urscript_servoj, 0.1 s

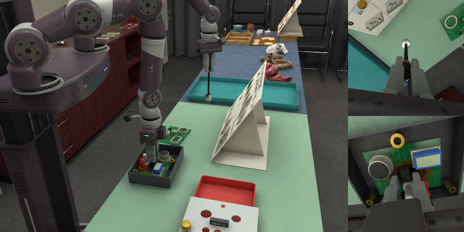R joints -27 67 3 118 0 -7 33, 331 -49 854, -1 -1 -100, -10 -99 1, 24. L joints 21 38 23 75 0 43 95, 496 358 1037, 0 0 -100, -89 -45 0, 13. Torso joints 843. Base. Camera 558 -917 1451, -15 88 -45, 99 15 -3
servoj([-0.4779, 1.1654, 0.0542, 2.0537, 0.0025, -0.1201, 0.5774]) # right
rq_move(190) # right
servoj([0.3706, 0.6698, 0.4057, 1.3132, 0.0024, 0.7502, 1.6659]) # left
rq_move(218) # left
set_torso([0.843])
set_base([0.000, 0.000, 0.0000])

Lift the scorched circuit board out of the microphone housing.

servoj([-0.4782, 1.2053, 0.0655, 2.0223, 0.0003, -0.1504, 0.5858]) # right
servoj([0.3706, 0.6688, 0.4058, 1.3140, 0.0025, 0.7503, 1.6659]) # left
rq_move(255) # left
set_base([0.000, 0.000, 0.0003])
